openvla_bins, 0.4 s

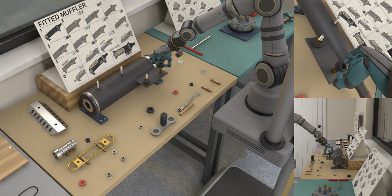R 59 -136 1510, 0 76 65, -92 -25 29, 16, tips 14 19 90, 14 57 91, 5 37 55. Base. Camera 1828, 0 -75 -66

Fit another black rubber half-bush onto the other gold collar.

128 135 133 128 128 128 41 128 128 128 128 128 128 128 128 128 128 128 128
